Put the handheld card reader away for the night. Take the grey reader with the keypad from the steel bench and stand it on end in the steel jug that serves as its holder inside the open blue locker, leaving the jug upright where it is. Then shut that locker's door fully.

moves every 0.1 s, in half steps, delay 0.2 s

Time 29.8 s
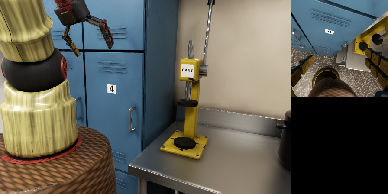C512 R452495438534582546593476473132e449411308

done
